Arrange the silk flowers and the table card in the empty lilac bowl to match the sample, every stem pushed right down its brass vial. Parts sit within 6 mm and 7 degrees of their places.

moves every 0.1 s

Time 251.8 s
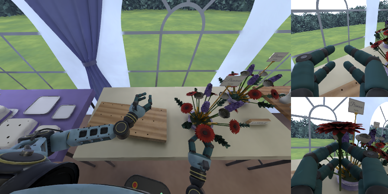C546 R565613296531472591594494466002t518492631i519510631m481510631r481492631e593602192 L502599345551495586586512450017t519516631i519484631m481484631r481516632e398594279

hold
hold
hold
hold
hold
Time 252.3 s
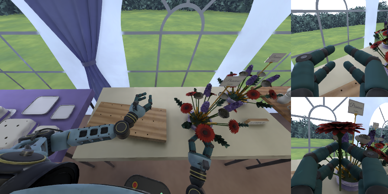C546 R566613296531471591594493466002t518492631i519510631m481510631r481492631e597602192 L503599346551495586586511450017t519516631i519484631m481484631r481516632e402594280

hold
hold
hold
R504501503503501499500
R511504509506501498500
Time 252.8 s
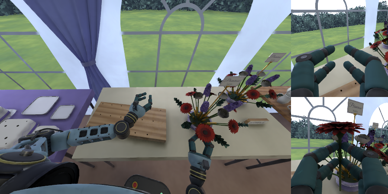C546 R566613296531471590594493466002t518492631i519510631m481510631r481492631e596602193 L503599346551495586586511450017t519516631i519484631m481484631r481516632e401594280

R522508519511502496500
R531512526515502494500
R536514531518503493500
R537514531518503493500
R530510525515503494500
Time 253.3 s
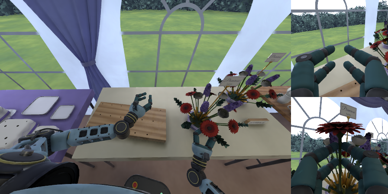C546 R579617307531449580592494461002t518492631i519510631m481510631r481492631e594607203 L503599346551495586586511450017t519516631i519484631m481484631r481516632e401594280

R521506517510502496500
R512503509
hold
hold
R500500499500500500500
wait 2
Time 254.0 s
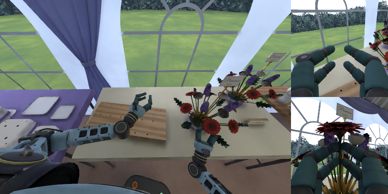C546 R583618310530443576591494459002t518492631i519510631m481510631r481492631e593610209 L503599346551495586586511450017t519516631i519484631m481484631r481516632e401594280

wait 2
R500502501
R501505503
R501506504
R502506504
R502505504
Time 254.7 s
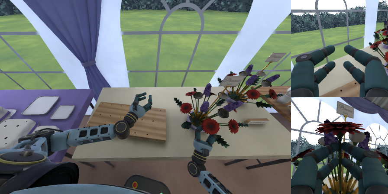C546 R583620312530443576591494459002t518492631i519510631m481510631r481492631e592610210 L503599346551495586586511450017t519516631i519484631m481484631r481516632e401594280

R502505503
R502506503
R502507503
R503508504
R503510506
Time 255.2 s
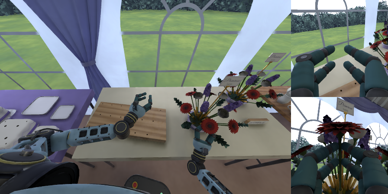C546 R584623313530443576591494459002t518492631i519510631m481510631r481492631e591611213 L503599346551495586586511450017t519516631i519484631m481484631r481516632e401594280

R504512507
R504514508
R505514508
R505514508
R504513507
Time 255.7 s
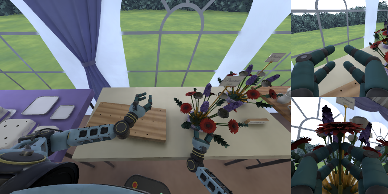C546 R586628317530443576591494459002t518492631i519510631m481510631r481492631e589613217 L503599346551495586586511450017t519516631i519484631m481484631r481516632e401594280

R504511506
R502507504
hold
hold
hold
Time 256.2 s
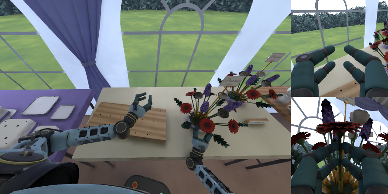C546 R587631318530443576591494459002t519492631i519510631m481510631r481492631e587614220 L503599346551495586586511450017t519516631i519484631m481484631r481516632e401594280

R501501500
hold
Rt500503499i500495498m500496498r500504498 L499500499
R501502499t500501500i500498500m500499500r500501500 L495502495
R500502498t500499500i500501500m500501500r500499500 L488505489499500499500
R499504495t500497500i500503500m500503500r500497500 L477510479
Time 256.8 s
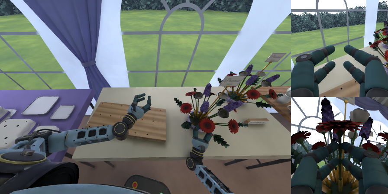C546 R587631318530443576591494459004t519491632i519511632m481512631r481491632e587614220 L501600344551495586586511450017t519516631i519484631m481484631r481516632e400593279

R497505492t500495500i500505500m500505500r500495500 L466513470498501498500
R494509485t500493500i500506500m500507500r500493500 L459517464498501498500
R492512479499499501500i500503500m500503500 L455518462497501497500
R488513471496496502500 L455520461497501497500
R485511464493493503500e513491471 L455520461497501496500
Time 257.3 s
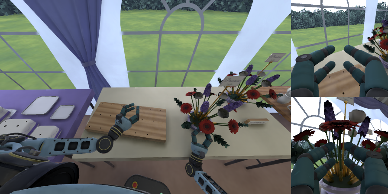C546 R585635313530444578592494461016t519484632i519516632m481517631r481484632e586614216 L486606332552497585585507448017t519516631i519484631m481484631r481516632e387582270

R482504457490490503500e524483461 L456519461497501497500
R479494454487488504500 L458517463497501497500
R476482454485486504500 L466513470496500498500
R474472456483485504500 L474509477
R472463460482485503500 L485505486498499499500
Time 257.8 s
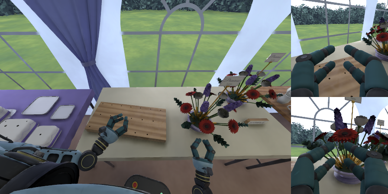C546 R575632295517464592597493479017t519483632i519516632m481517631r481483632e598604200 L470613319553500585585501447017t519516631i519484631m481484631r481516632e381568267

R471458463482485503500
R471455467482485503500
R471457470483486503500
R476464476486489503500
R482474482490492502500
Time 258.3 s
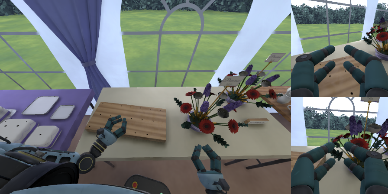C546 R564616283501488599600495498017t519483632i519516632m481516631r481483632e614581192 L469614317552500585585501448017t519516631i519484631m481484631r481516632e380567267

R489484490495495501500
hold
hold
hold
hold
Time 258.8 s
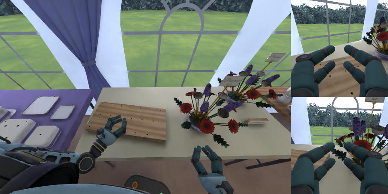C546 R562614281498491600600496501017t519483632i519516632m481516631r481483632e617576193 L469614317552500585585501448017t519516631i519484631m481484631r481516632e380567267

hold
hold
hold
hold
hold
